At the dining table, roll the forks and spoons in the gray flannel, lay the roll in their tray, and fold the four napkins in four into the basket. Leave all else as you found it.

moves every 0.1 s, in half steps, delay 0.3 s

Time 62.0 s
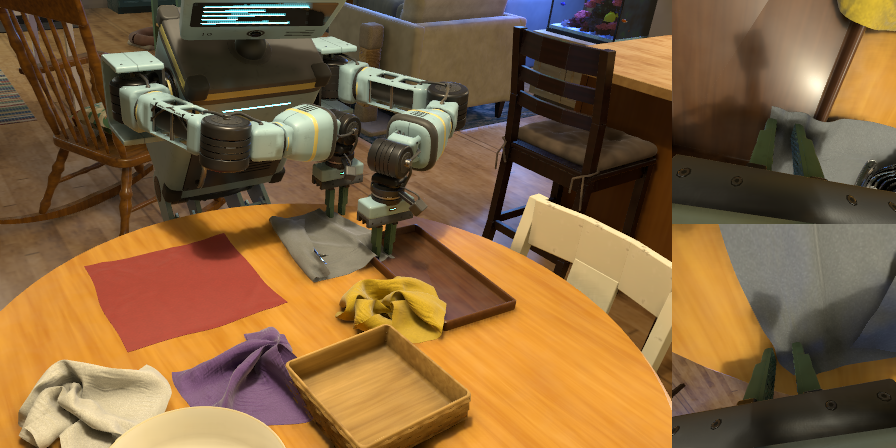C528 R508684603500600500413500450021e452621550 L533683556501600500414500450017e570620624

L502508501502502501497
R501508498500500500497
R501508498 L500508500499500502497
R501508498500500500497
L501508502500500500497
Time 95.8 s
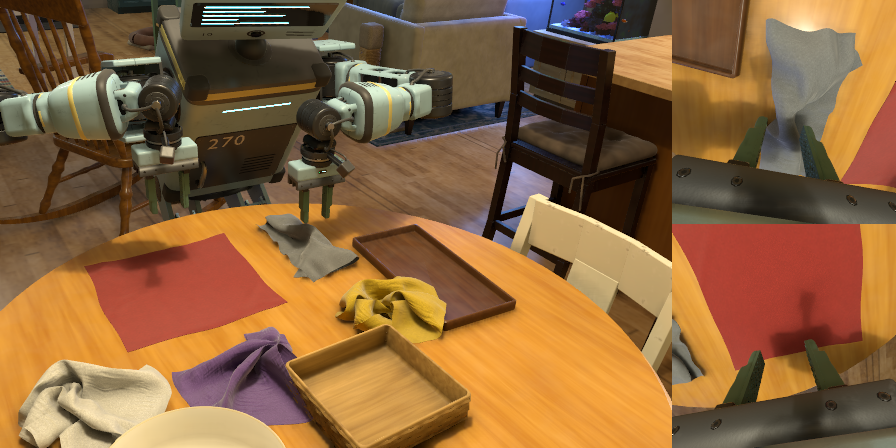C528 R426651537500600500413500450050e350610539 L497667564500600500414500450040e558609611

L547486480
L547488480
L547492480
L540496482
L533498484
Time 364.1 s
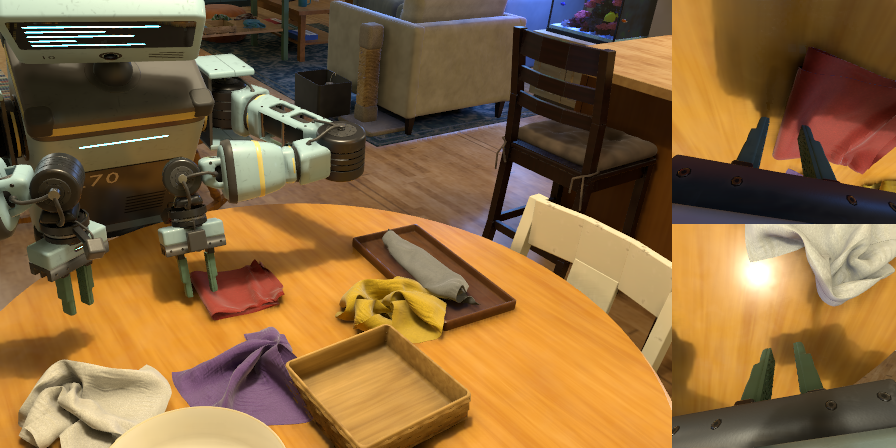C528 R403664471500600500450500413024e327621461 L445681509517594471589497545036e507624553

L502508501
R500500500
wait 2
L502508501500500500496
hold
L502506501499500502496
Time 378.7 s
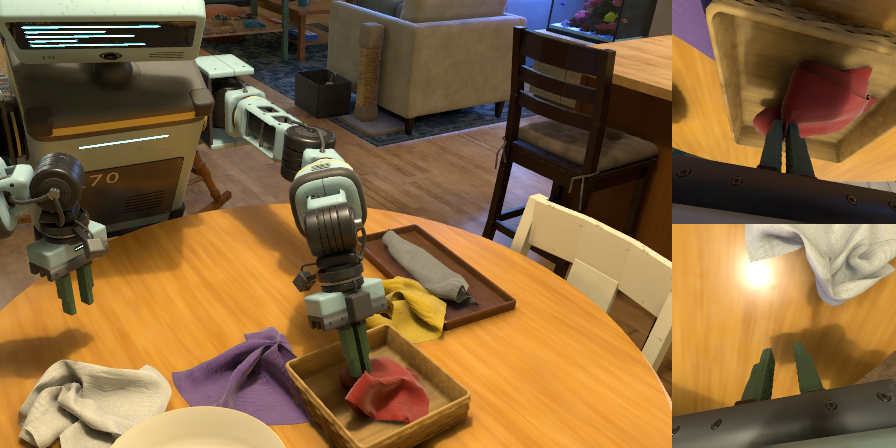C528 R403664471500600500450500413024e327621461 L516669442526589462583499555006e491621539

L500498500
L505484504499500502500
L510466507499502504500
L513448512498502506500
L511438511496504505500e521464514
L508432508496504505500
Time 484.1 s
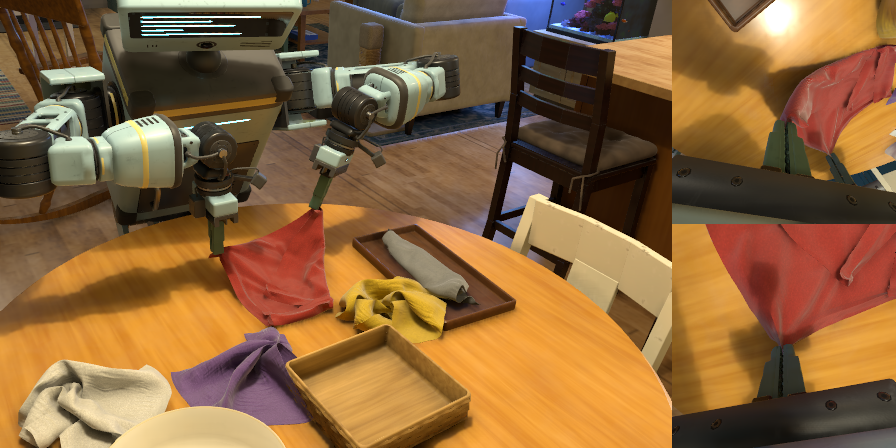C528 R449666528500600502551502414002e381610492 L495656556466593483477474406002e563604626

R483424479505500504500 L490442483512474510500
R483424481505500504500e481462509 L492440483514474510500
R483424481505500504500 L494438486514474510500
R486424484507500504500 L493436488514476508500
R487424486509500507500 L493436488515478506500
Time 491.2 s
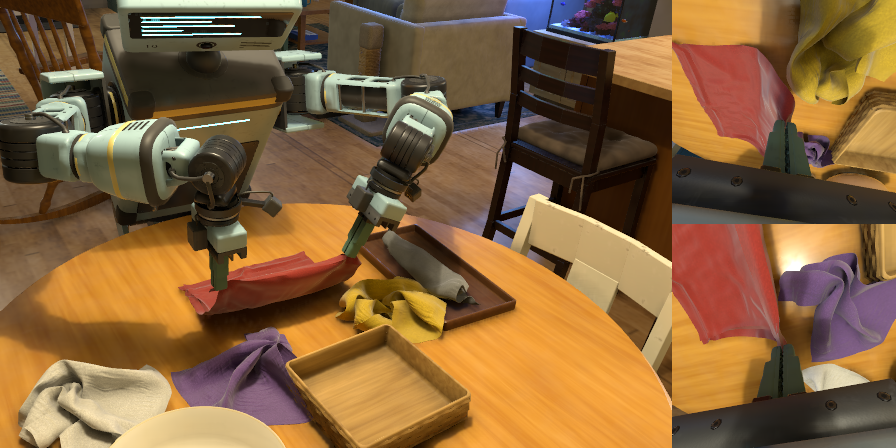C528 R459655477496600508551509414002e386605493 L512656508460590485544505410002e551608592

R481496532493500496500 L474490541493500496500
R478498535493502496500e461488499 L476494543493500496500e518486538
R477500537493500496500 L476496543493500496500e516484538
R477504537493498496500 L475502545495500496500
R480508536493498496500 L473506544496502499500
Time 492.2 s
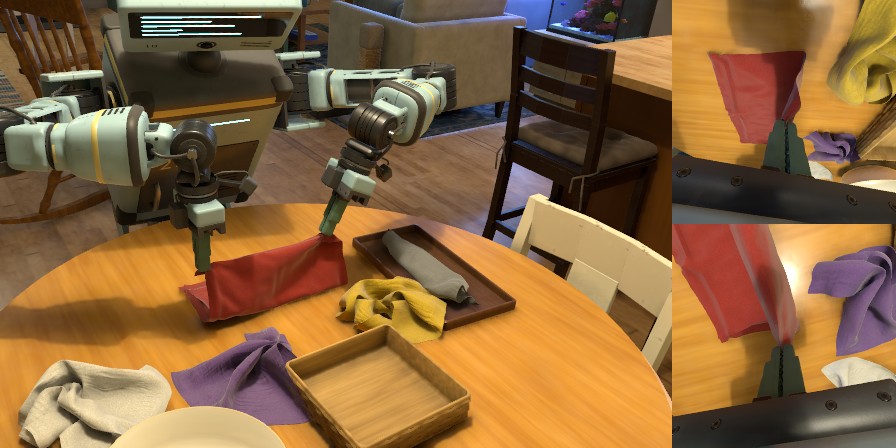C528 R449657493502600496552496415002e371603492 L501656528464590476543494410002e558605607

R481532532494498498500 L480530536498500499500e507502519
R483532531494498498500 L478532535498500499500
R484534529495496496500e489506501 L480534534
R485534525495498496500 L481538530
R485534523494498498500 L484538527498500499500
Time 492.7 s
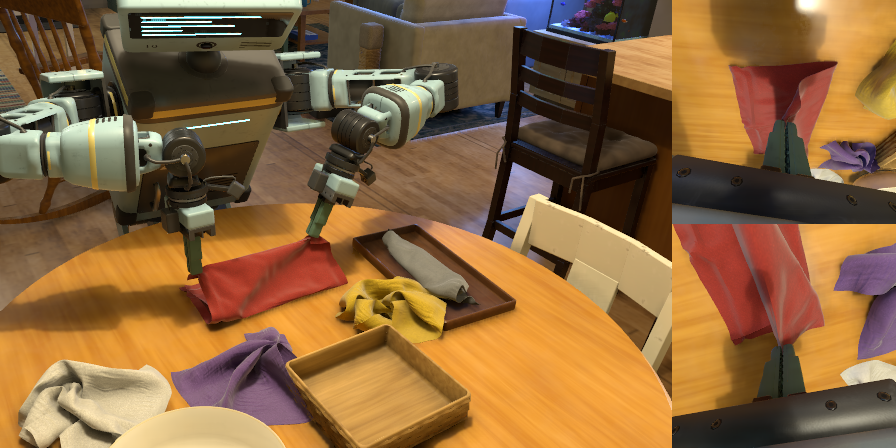C528 R444665502505599491554490416002e365606492 L495664538466590474543491410002e560606612

R488532521496498499500 L487534523
R489528516497498497500 L490530520
R493522510497498497500 L492524512
R496516507 L493518509
R498508506 L496510505
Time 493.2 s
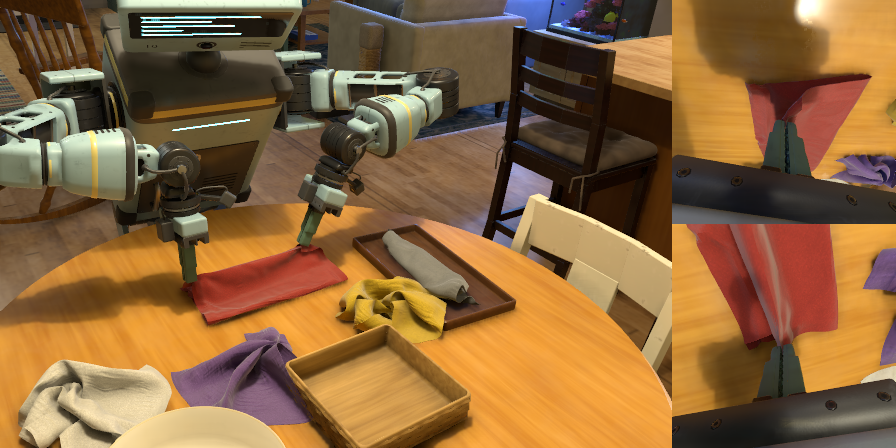C528 R440673508508599487555484418002e363609492 L490673545466590473543490410002e562610614

R499502502
hold
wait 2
R498506499 L499504502501498498500
R497512503 L497508503499496496500
R496516505498498499500 L495514505499496496500
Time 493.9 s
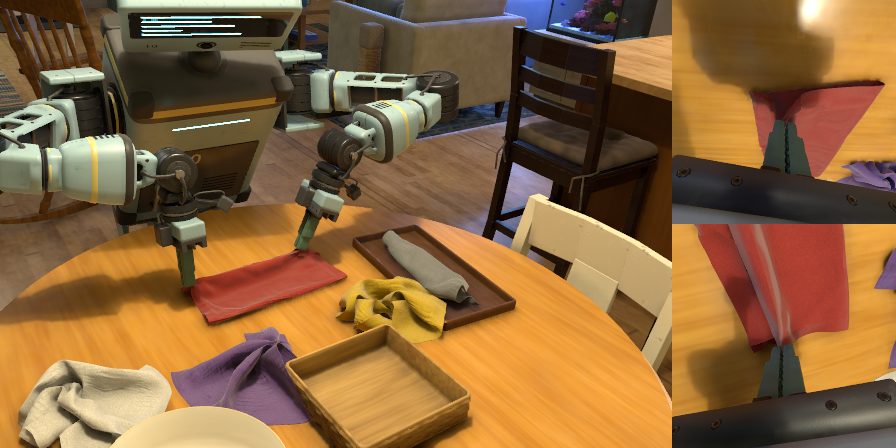C528 R439676510509599486556483419002e362611492 L489676547466590473543490410002e562612614

R498518506 L495514505501496496500
R499516504 L491514504501498496500e502550494
R497514503 L495512503501498496500e501602502
R497510503500498500500 L503510505501496498500e499604512
R499508504 L503508503501496498500e497568510
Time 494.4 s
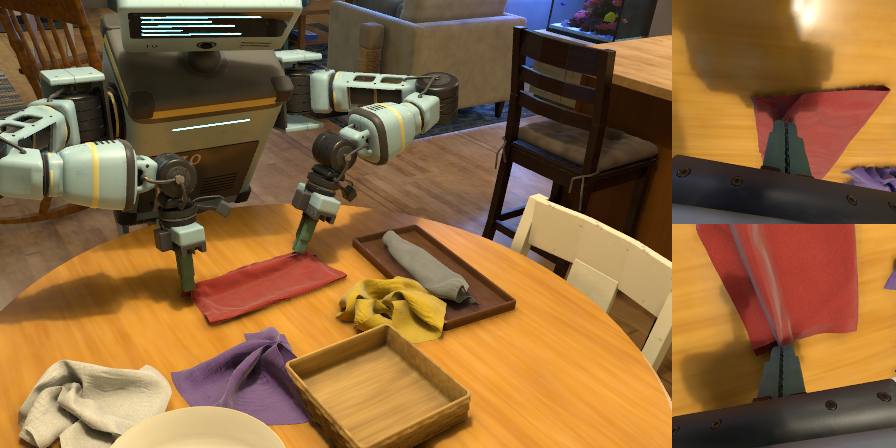C528 R439680511509598485556482419002e362613492 L488679548470591473546489412002e561613613

R499504502 Le496532501
hold
L500500500
hold
R500500500500500500518 L500500500500500500524
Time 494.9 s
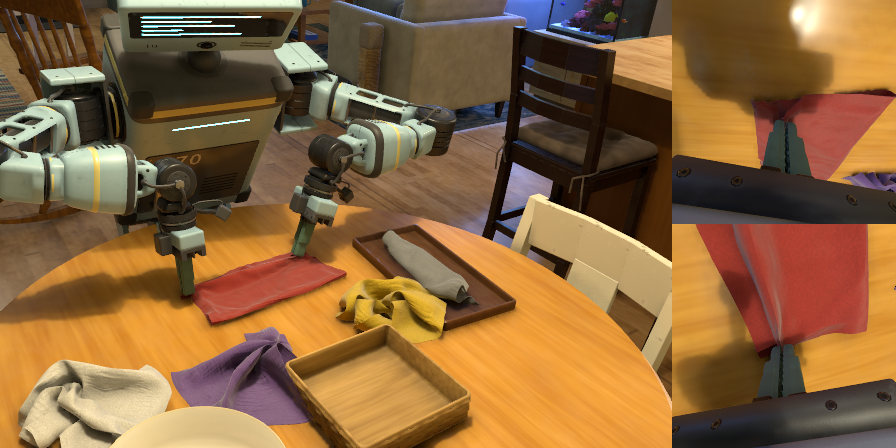C528 R438682511509598485557482420002e362614491 L487681549472592473547488413002e561632614

hold
R499502502 L499500502
R497502503
R496500505 L499500502e499508502
R497500503 L499500502e499510502
R497500503 L499498504e499506502
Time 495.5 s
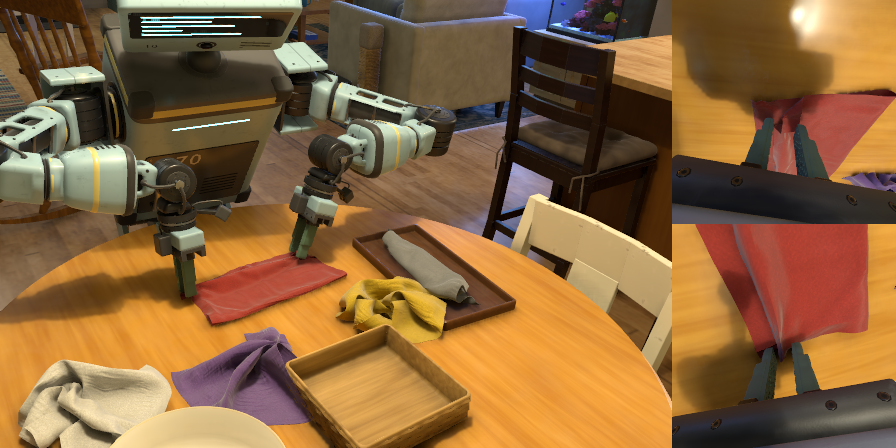C528 R438682511509598485557482420020e362614491 L487681549472592473547488413026e561632614

Le499504502
hold
R499502502
hold
hold
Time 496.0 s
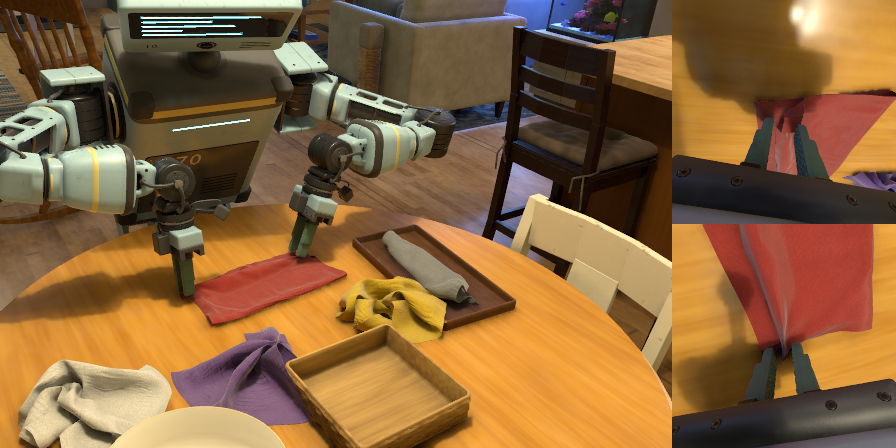C528 R437682512509598485557482420020e361614492 L487680549472592473547488413026e561634614

R497500503503500503500 L502500499504498495534e494514490
R493500509505500504500 L507498498509498490500e489530480
R492500512507500504500 L509498498511498489500e480542474
R492502514507500504500 L509498498514498487500e476548468
R492502512507500504500 L507498498512498487500e474544468
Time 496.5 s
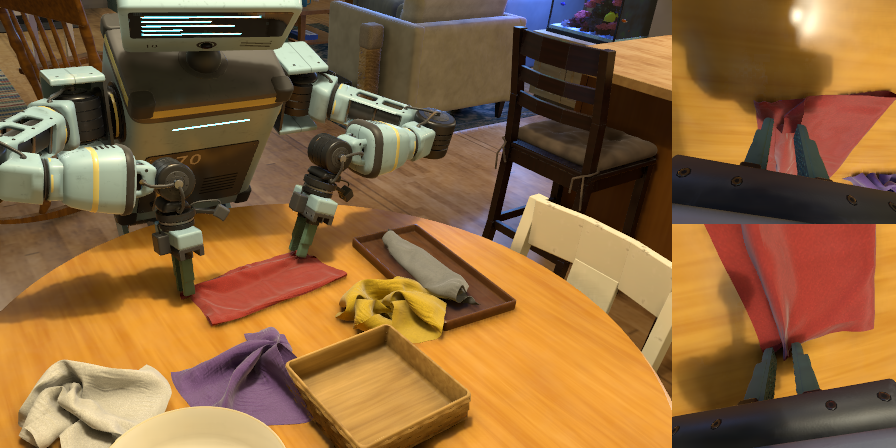C528 R437682513509599486557483420020e361614492 L487681549474593474547489413028e560635614

R493500510507500504500 L507500498510500488500e475536470
R494500507505500504500 L506500500509500490500e481526478
R496500507503500503500 L504500501506500493500
L502498499503498497500e492510492
R499500502502500501500 Le495506495
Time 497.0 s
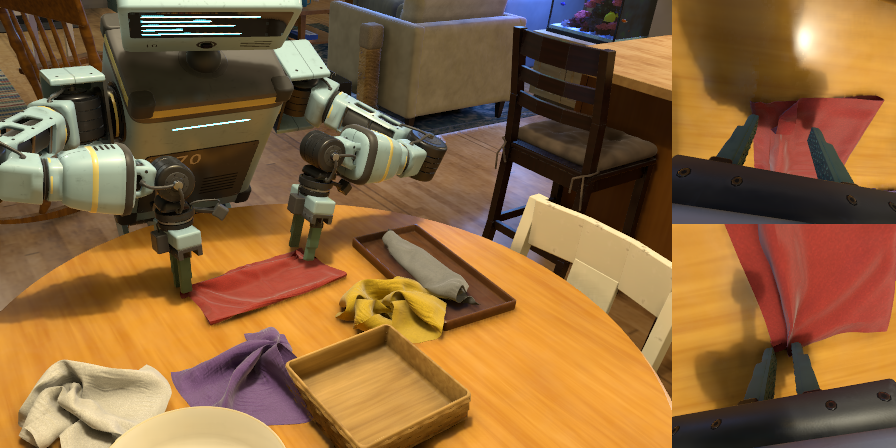C528 R435682516505600492558491419020e361614492 L490680549484597484547493412060e555646606

hold
hold
R501498498 L494504498504504495500
R501494498 L488506497507510490500
R501488498 L483508495512514487500
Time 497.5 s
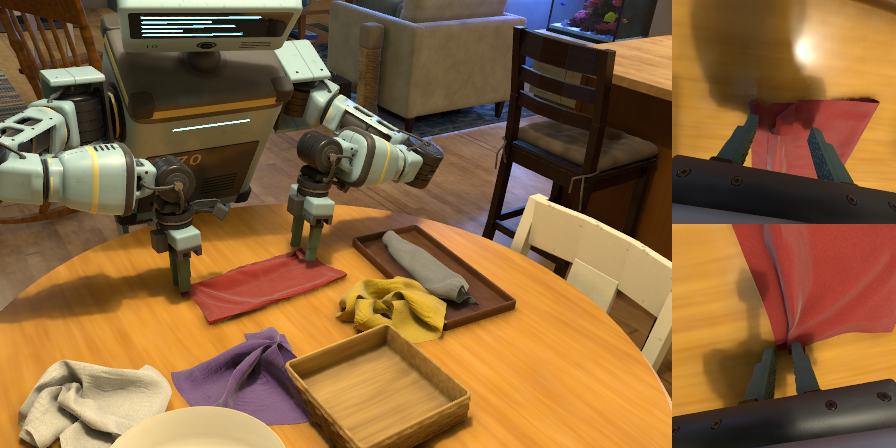C528 R434682517504600494558493419020e361615491 L490680549487598487548494412060e553648604

R501482498 L486510498514516485500
R501478498500504500500 L490508506514516487500e484488467
R500474500502508501500 L494504515513514491500e495480480
R500472500502512501500 L495502524509510496500e504476493
R500472500502516501500 L498502531506506502500e512486510
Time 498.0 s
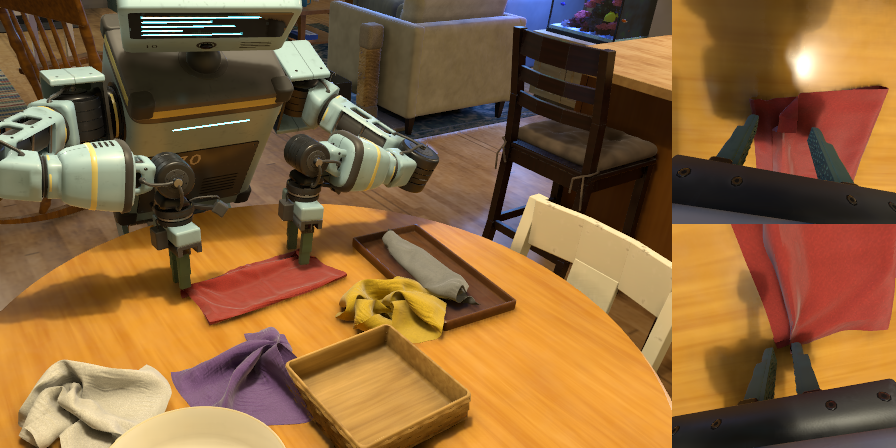C528 R434680516504600494558493419020e361613492 L487682548495600496539498408060e549647596

R503474503502520501500 L499502533505502504500e517484515
R510476507502524499500 L501502534505500504500e518476516
R515480513501528498500 L502500532505500504500e516482517
R518484516501530498500 L502500530
R520490518502530499500 L501500527503500503500
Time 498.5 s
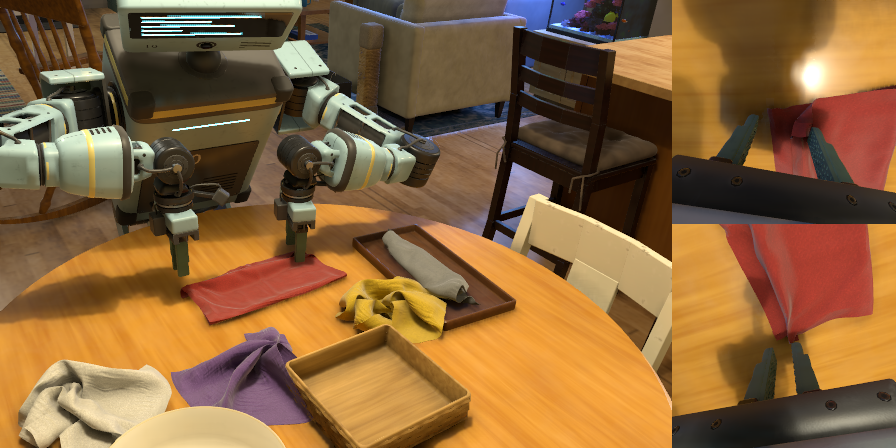C528 R435673517503600495547494412020e361610492 L486683554498600504532504405060e550643595

R520494518502530499500e527490499 L500500523504500501500
R518496516501526498500e529488500 L499500518504500501500e500508506
R517498513500520500500 L498500514504500501500e498516506
R514500510500514500500 L499500510e496520505
R510500507500510500500 Le497516503
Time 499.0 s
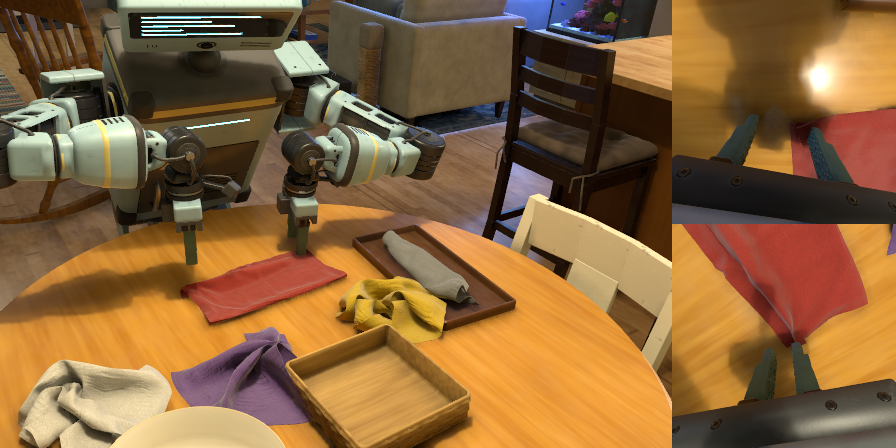C528 R439669521503600496522495402020e367607492 L486682562496600507531508405060e553640599

L499500502
hold
R500498500
hold
R502500501500502500504 L501496502499502502468
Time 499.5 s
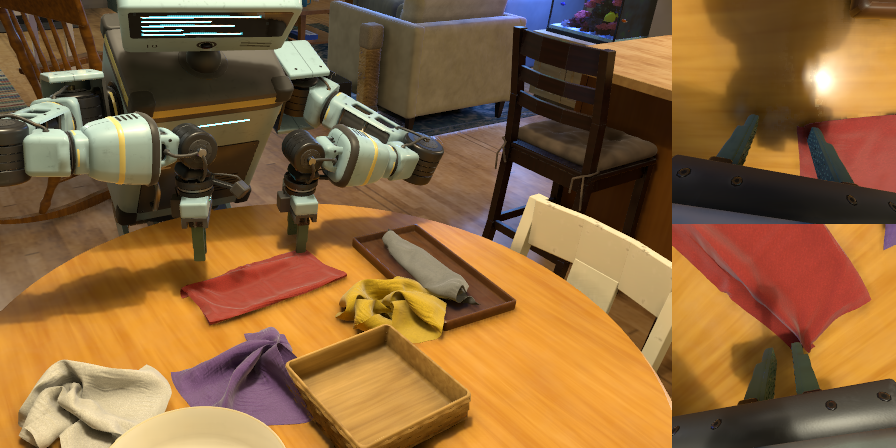C528 R443669523502600495509495401020e372606492 L486682564495599509531510406060e552644600

R505500504501506498500 L506474510499512502500e512466503
R509500507501512498500 L510452517499524502500e522432504
R509500507500512500500 L513454514498532501500e523430508
R507500504500510500500 L514468508498534501500e514458510
R505500504500508500500 L514478502499536502500e508478508
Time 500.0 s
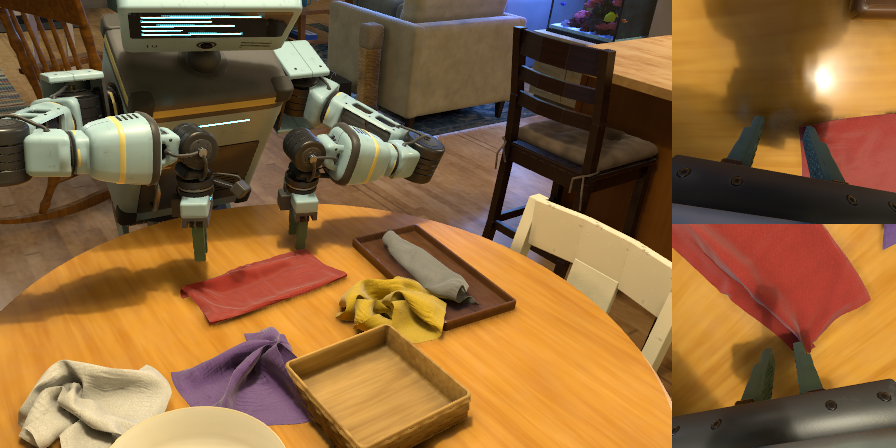C528 R443669523503600495507495400024e373606492 L487680565495599509528510404040e553642600

R503500503500506500500 L515482500498536501500e509474511
R501500504500506500500 L515484498498536501500e509466511
R501500504501506498500 L515486498498538501500e507474510
R501500504501506498500 L514486494498538501500
R501502504500508500500 L515488492498538501500
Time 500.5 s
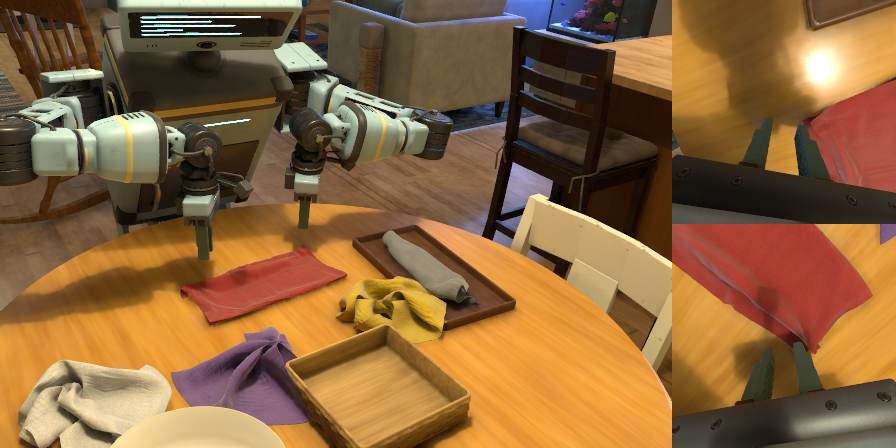C528 R445669525502600495499495400024e375605492 L490672567496600508497508400028e557629603

R503500505500508500500 L515490492498536501500
R501500504500506500500 L515492492498536501500
R500500506502506501500 L513492491498536501500
R500500506502506501500 L511494491498536501500
R503500505500508500500 L511496489498536501500
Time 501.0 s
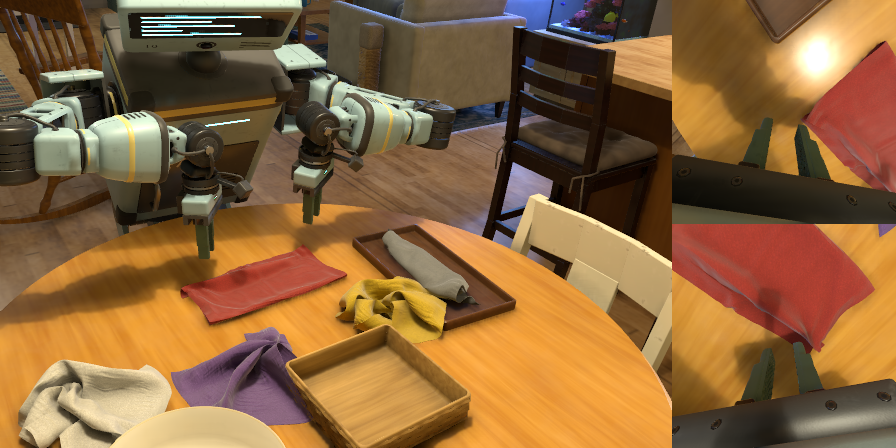C528 R445669526503600495492495400024e376605492 L494668566497600507463505407028e559626605

R503500505501508498500 L511496489498536501500
R503500505501506498500 L511496491498536501500
R501500504500506500500 L509498490498538501500
R503500505500506500500 L507498490498538501500
R505500505500508500500 L507498490498536501500
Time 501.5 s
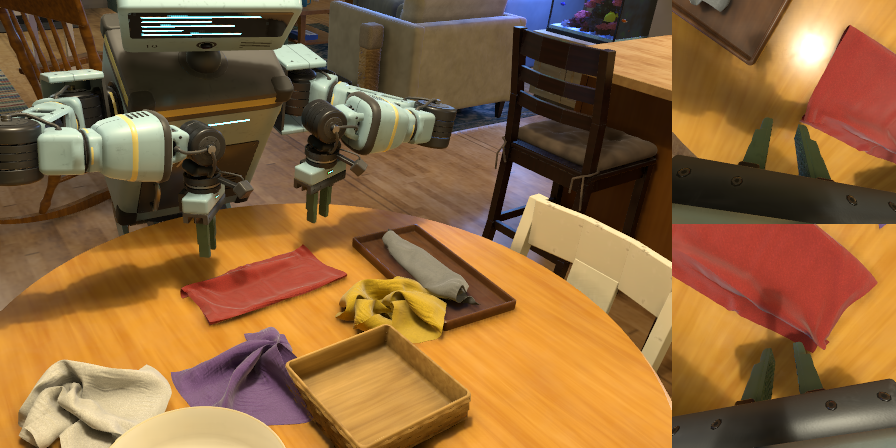C528 R446669527503600496486496401024e377605492 L498666563497600505434502425028e559626606

R505500505500508500500 L509498490499536502500e500494500
R503500505500506500500 L509498490499536502500
R505500505500506500500 L507498490499536502500
R505500505500506500500 L507498490499536502500
R505500505501506498500 L507498490498536499500
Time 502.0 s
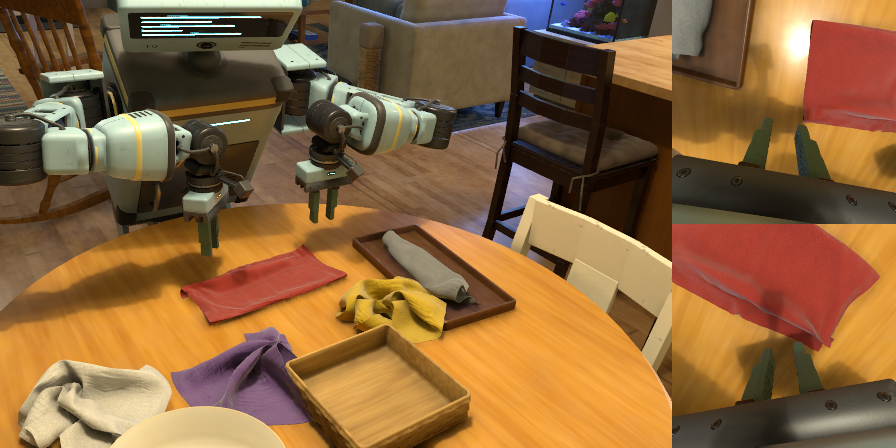C528 R446669529503600495479496402024e379605492 L500666560497600505412500452028e559626606

R505500505501508498500 L509498490498538499500
R505500505500508500500 L507498490499538502500
R507500506500506500500 L507498490499536502500
R507500506500506500500 L508500488499536502500
R507500506500508500500 L508500488498538501500
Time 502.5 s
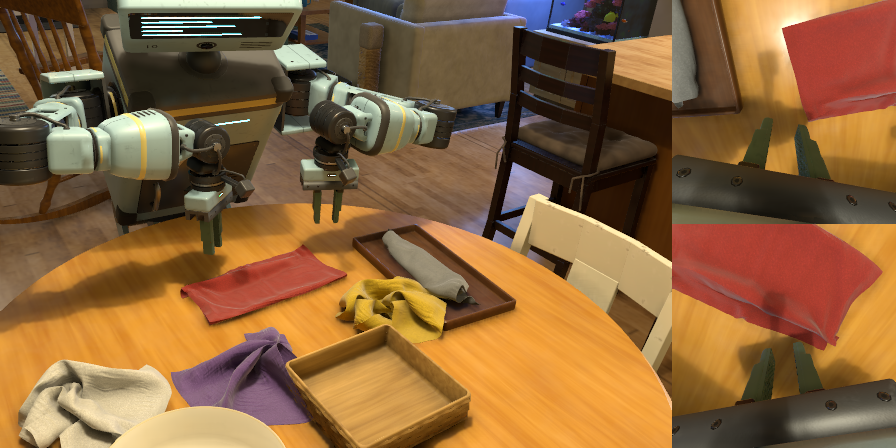C528 R447669530503600495474496403024e380605492 L502665558498600504402499480028e559626606

R507500506500508500500 L508498488498538501500e500492500
R507500506500506500500 L508498488499536502500e502480501
R507500506501506498500 L508498488499536502500e502476501
R507500506501506498500 L510500488500536500500e501486498
R507500506500508500500 L508500488498536501500e499494498
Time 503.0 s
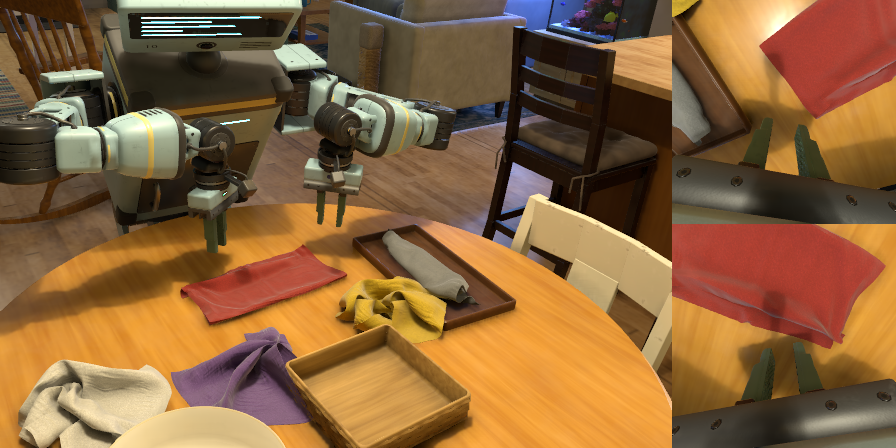C528 R449669532502600495467496406024e383605493 L504665554497600504402497519028e559626605

R509500507500508500500 L508500488499536502500
R509500507500506500500 L508500488499536502500
R507500506500506500500 L508500488499534502500
R503500505 L504500493498522499500
hold
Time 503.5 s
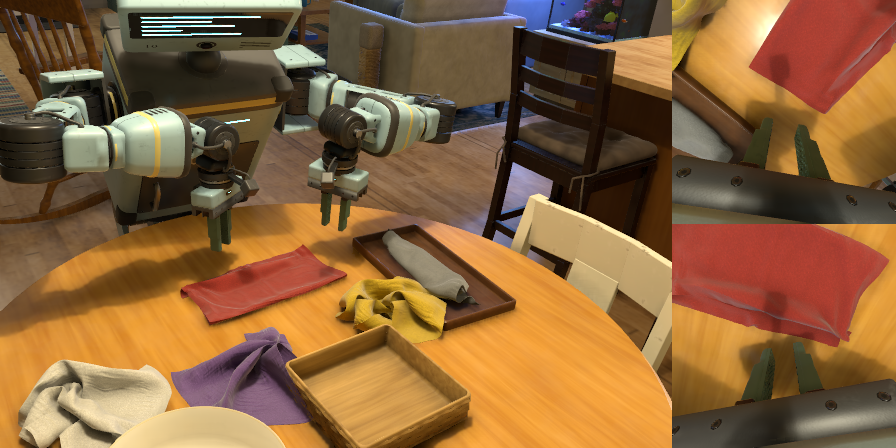C528 R451669534503600495461496408024e386604493 L506665551497600505414495550028e559623605

hold
L500500500500500500500
hold
L500500500500502500500
R500500500502502501500 L502500494500510500500
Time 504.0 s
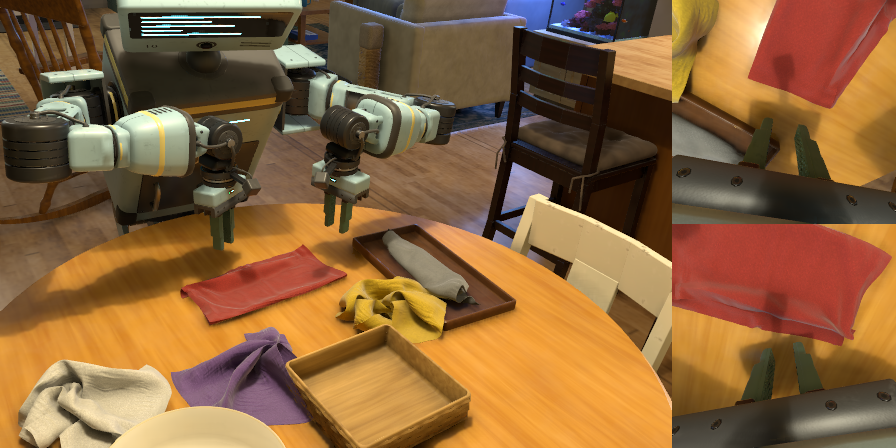C528 R452669535503600495458496409024e387604493 L507665549498600504423495564028e558623604

R501500502502504499500 L505500489499518502500
R503500503501506498500 L506500485499528502500
R505500505500508500500 L507500483499534502500
R507502506500508500500 L507502483499536502500
R509502507500508500500e512492503 L507502483499538502500
R512502510500508500500 L505502483498538501500
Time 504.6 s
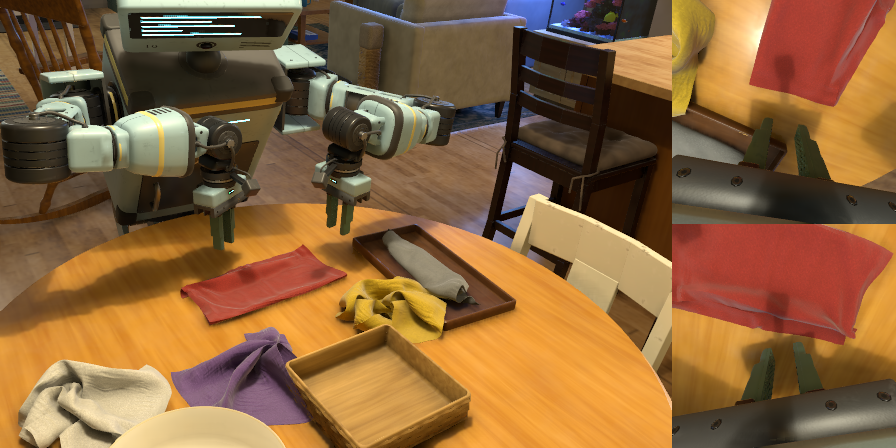C528 R452669535503600496456497410024e387605493 L508665548497600504432495573028e558623604

R514500510500508500500 L503502482498538501500
R516502511500508500500 L502504484500536500500
R518502511501508498500 L502504484500536500500
R519504514501508498500 L502504486498538501500e496496493
R520504512500508500500 L502504486498538501500
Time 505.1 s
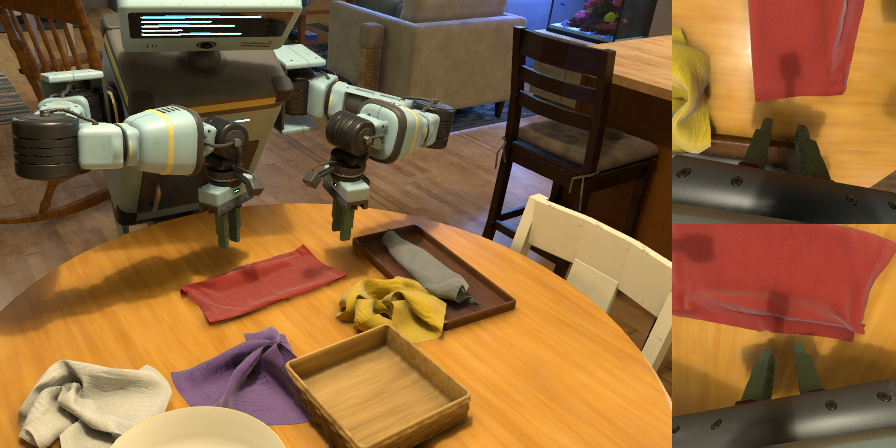C528 R455669537502600495449497414024e391603494 L510666543497600504461495592028e557624601

R521504512500508500500 L501504488499536502500
R523504515500508500500 L499506489499536502500
R525504515500508500500 L499506489498538501500
R525504515500508500500 L497506489498538501500
R525504515501508498500 L497506489499536502500
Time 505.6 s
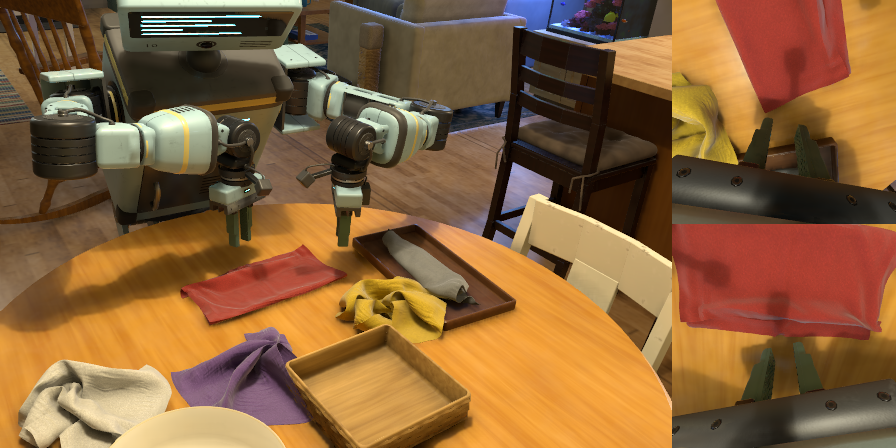C528 R460670540502600495443498418024e398604496 L510667539497600505495495600028e555624598

R527504516501508498500 L496508491499536502500
R529506516501510498500 L496510493499538502500
R531508517501512498500 L493512494498538501500
R536512520501512498500e538502519 L491516493498536501500e497500495
R542514522500512500500 L491520493498536501500
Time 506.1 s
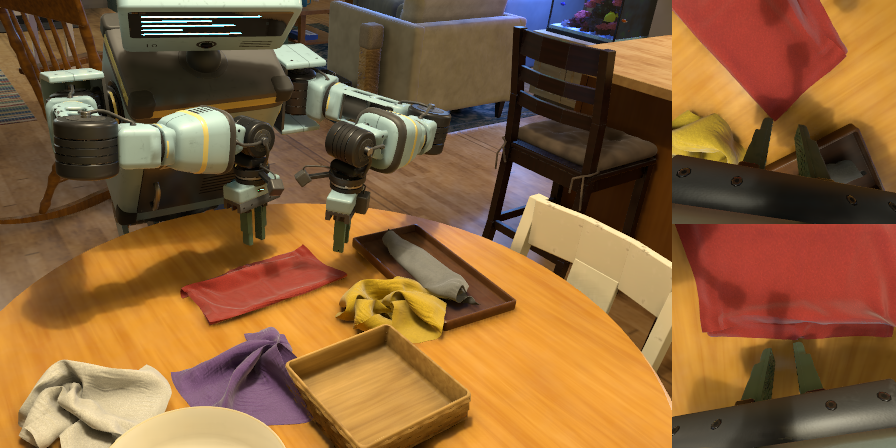C528 R467671545503600495437498423024e406605499 L509668536497600505529496596028e554626596

R547516526502512501500 L492522492499536502500
R549518526502512499500 L492524492499536502500
R545518523501512498500 L491524493498532501500
R538516521501510498500 L493520496498526501500
R531512517501508498500 L495516496499520502500
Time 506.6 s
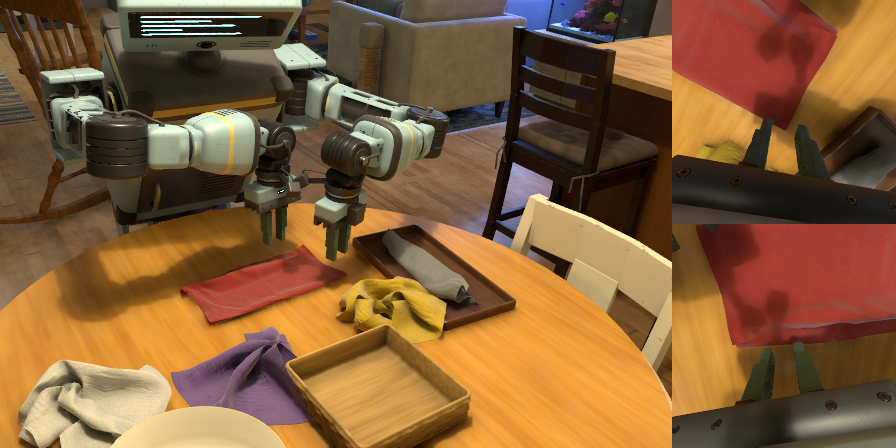C528 R477674550502600496429499430024e416607504 L507673534497600504560498580028e553627595

R521508512 L495512496500514500500
R511504505500502500500 L496506499500508500500
hold
R500500500
hold
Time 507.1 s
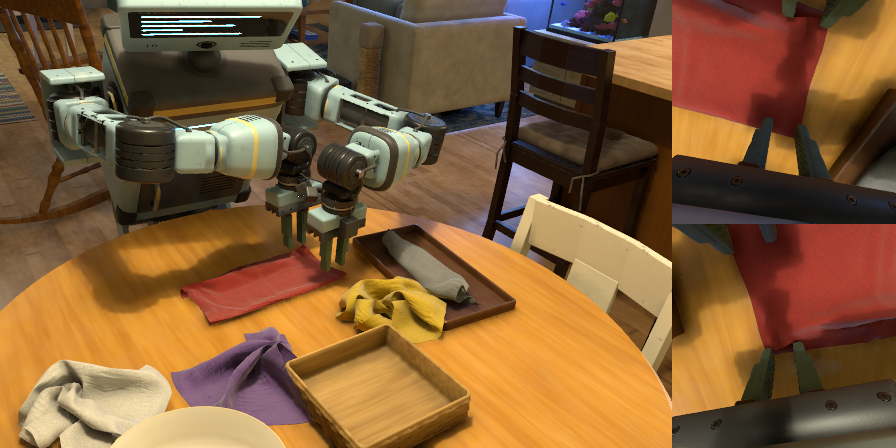C528 R486678556503600496423500436024e425610510 L506678533497600504576500565028e552630593

hold
R501506498 L501506498
R503514497 L502514499
R504520495e502506501 L502522501
R504520495e502504501 L502522501
R504518493 L502522501
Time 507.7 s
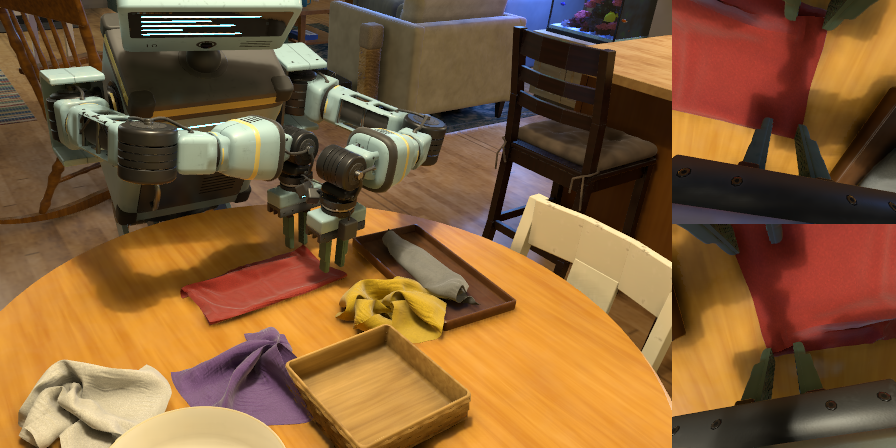C528 R487679555503600496423500436024e425611510 L506679533497600504577500564028e552630593

R505516495 L500518500
R503514497 L500514500
R503510497 L500510500
R501508496
hold
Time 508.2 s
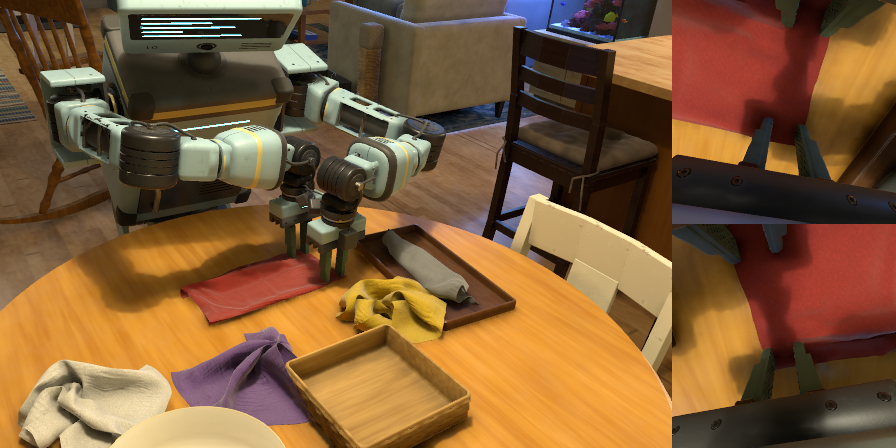C528 R488684554503600496423500436024e426613510 L506684533497600504577500564028e552633594

hold
R501508498500500500495 L500508500500500500495
hold
R499508498498500499495 L500508500499500502495
hold
R499508498499500502495 L500508500501500502495
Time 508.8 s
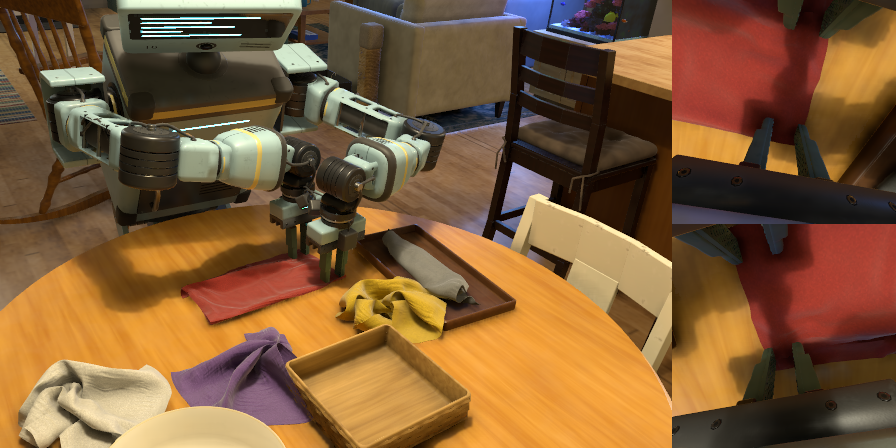C528 R488684554504600496423500436019e426613510 L506684533497600504577500564023e552634594

hold
R499508498499500502497 L500508500500502500496
hold
R498508499500500500497 L500508500500500500497
hold
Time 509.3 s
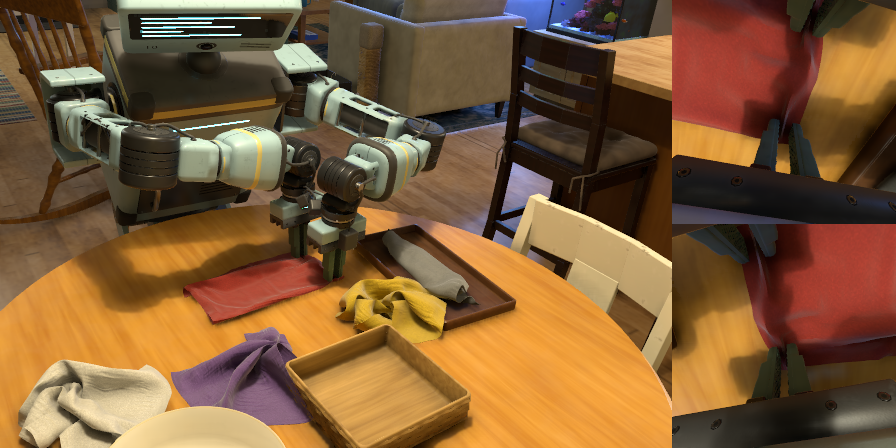C528 R488684554504600496423500436009e426613510 L506684533497600504577500564014e552634594

L498508499501500502497
hold
L500508500
R498508499499500502504
hold
